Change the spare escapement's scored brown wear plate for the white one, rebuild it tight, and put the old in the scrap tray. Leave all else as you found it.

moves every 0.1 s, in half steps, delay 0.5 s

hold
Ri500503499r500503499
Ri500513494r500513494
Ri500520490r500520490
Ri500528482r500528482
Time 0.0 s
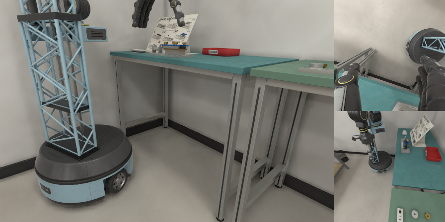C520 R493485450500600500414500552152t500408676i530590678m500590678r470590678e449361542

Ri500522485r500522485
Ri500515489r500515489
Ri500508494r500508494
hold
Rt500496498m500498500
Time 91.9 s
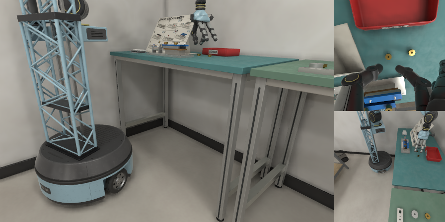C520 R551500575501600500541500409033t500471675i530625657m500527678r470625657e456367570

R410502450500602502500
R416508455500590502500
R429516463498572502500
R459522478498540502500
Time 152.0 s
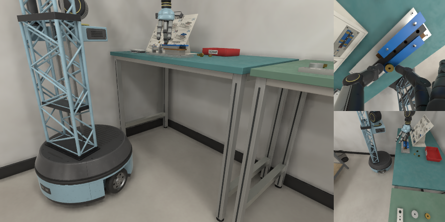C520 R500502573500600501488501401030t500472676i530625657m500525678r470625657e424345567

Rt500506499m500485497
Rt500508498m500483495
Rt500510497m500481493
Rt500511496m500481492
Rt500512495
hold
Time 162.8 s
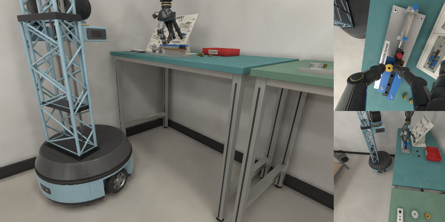C520 R500501573500600500555500583018t500478678i530626655m500519679r470626656e427347544

R498498500500400500500
R498500500502398500500
R500500500502396500500t500499504m500498500e512522442
R500502500500396500500t500499506m500497500
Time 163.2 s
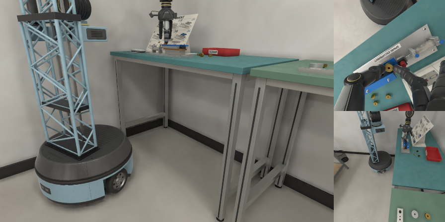C520 R500501573500600499486501599017t500478673i530626655m500519678r470626656e429349537

R500502500500412500500t500501506m500495500
R500504500500452500500t500501505m500492499
R500504500500486500500t500504502m500490498
Rt500506499m500488497
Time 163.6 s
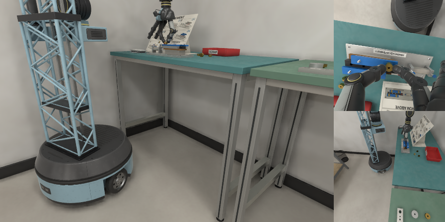C520 R499501573500600500423500564015t500480673i530626655m500518678r470626656e430351528

hold
R500504500t500502497m500499499
Rt500500499m500499500
Rt500499501m500501500
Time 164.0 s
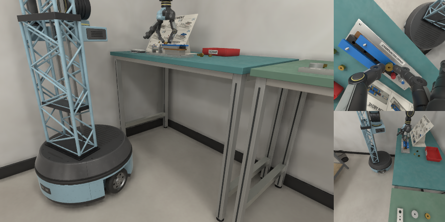C520 R500501573500600500402500518019t500477680i530626655m500519679r470626656e432355518

Rt500499501
R500500500500506500500t500499501m500501500
R500496500500516500500t500499500
R500494500500538500500t500495499m500504499
R500494502500570500500t500495498i500499501m500506499e489482532
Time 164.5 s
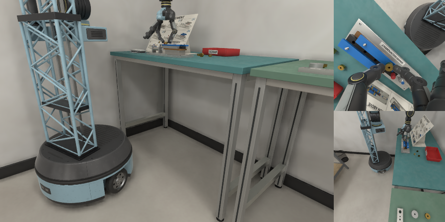C520 R500501573500600500402500519020t500476679i530626655m500520680r470626656e432355518

R500496502500596500500t500495497m500507499r500499501
R500498500500604500500t500498497m500506499
R500498500500602500500t500500497i500499501m500502499
R498498500500600500500t500501498m500499499
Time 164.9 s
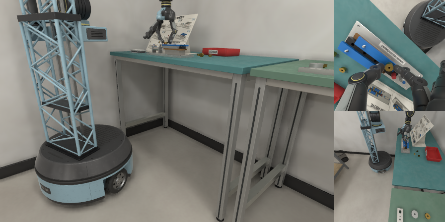C520 R500501573500600500404500527023t500475681i530626655m500521680r470626656e432355519

R500498500500600500500t500502499m500498500
R500500500502600500500m500498500e493490536
R500500500502600500500m500498500
R500500498500600502500
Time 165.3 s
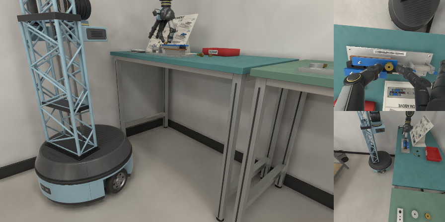C520 R500500573500600500442500581034t500470678i530626656m500528678r470625656e429351528

R500500502500598502500
R500500500500596500500e495494530
R500500498500596500500
R500500500500596500500
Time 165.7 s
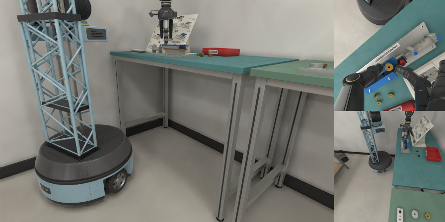C520 R500500573500600500511500599031t500472676i530625657m500526678r470625657e427348538

R500500502500596500500
R498498500500596500500
R500498500500596500500e495498524
R500500500500596500500
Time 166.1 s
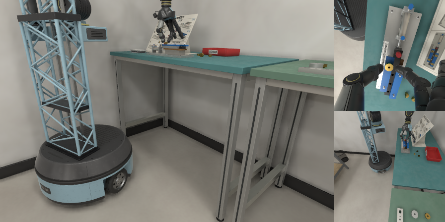C520 R500500573500600500574500568030t500472676i530625657m500525678r470625657e426346545

R500502500500596500500
R500500500500594500500
R500500502500594500500
R500500500500596500500
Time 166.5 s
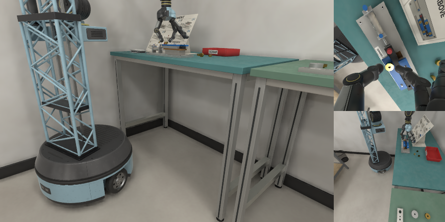C520 R500500573500600500600500504030t500472676i530625657m500525678r470625657e425345552

R500500500500596500500e497500522
R500498500500596500500
R500500500500596500500
R500502500500596500500
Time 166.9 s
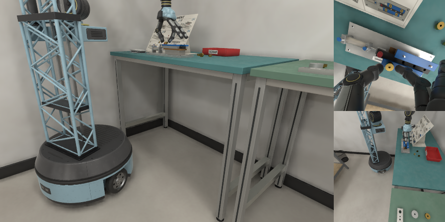C520 R500500573500600500573500432030t500472676i530625657m500525678r470625657e424345559

R500506500500596500500
R500508500500584500500
R500506500498550500500
hold
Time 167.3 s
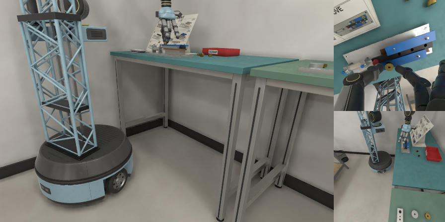C520 R500500573500600501520501402030t500472676i530625657m500525678r470625657e423345562

hold
Rt500505500i500501499m500495500r500501499
Rt500507500m500493500
hold
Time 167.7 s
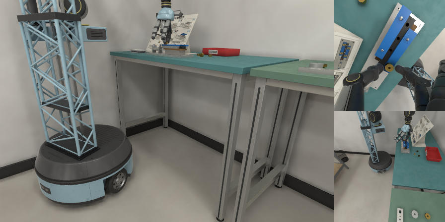C520 R500501573500600500456500410030t500472676i530625657m500525678r470625657e423345569

Ri500501499
Rt500504499m500496500
Rt500506498m500494499
Rt500508498m500492499
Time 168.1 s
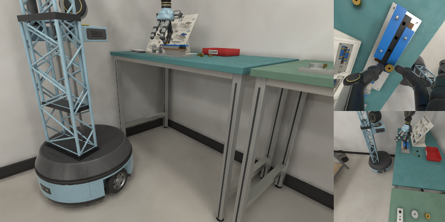C520 R500501573500600500456500410026t500474676i530625656m500523678r470625656e423345570

Rt500509497m500490497
Rt500510497m500489497
Rt500510496m500488495
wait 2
R500500500500462500500e505500480
R500500500500424500500
R500500498500406500500
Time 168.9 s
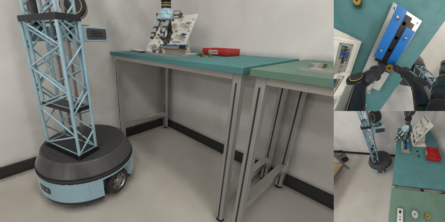C520 R500501573500600500456500410018t500479676i530626655m500520679r470626656e423345570

R500500500500406500500
R500500500500406500500t500501500m500497499
R500500500500404500500m500496499
R500498500500404500500m500494499
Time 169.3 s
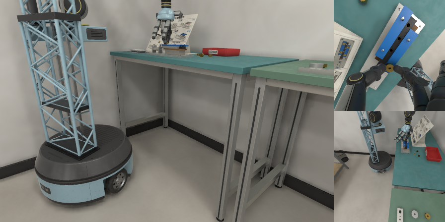C520 R500501573500600500473500404018t500479676i530626655m500520679r470626656e424345568

R500500500500404500500m500492498e505502466
R500500500500404500500t500503499m500490497
R500500498500402500500t500505499m500489496
R498500500500402500500
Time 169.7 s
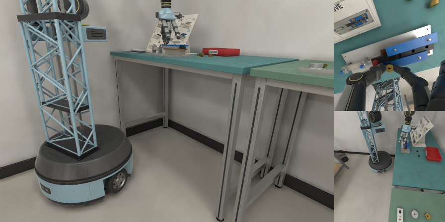C520 R500501573500600500548500412019t500478676i530626655m500521679r470626656e424345561

R498500500500402500500
R498500500500402500500
R500500500500402500500t500502499m500499499e507506464
R500500500500402500500t500504498m500498499
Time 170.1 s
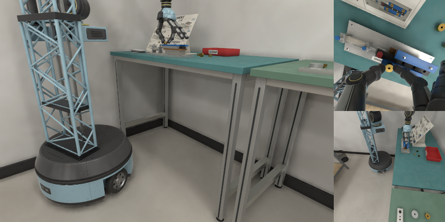C520 R500501573500600500590500456019t500477676i530626655m500519679r470626656e425345557

R500500498500402500500t500505497m500497498
R500500500500402500500t500506497m500495498
R500500500500402500500t500507497m500493498
R500500500500402500500m500491497e508510460
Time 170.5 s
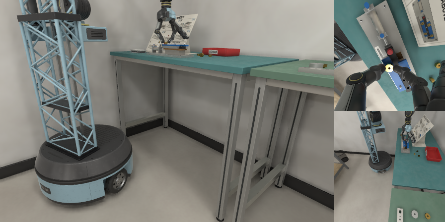C520 R500501573500600500597500526018t500478677i530626655m500519679r470626656e426346551

R500498502500402500500
R500498500500402500500
R500500502500400500500
R500500502500398500500e510514452
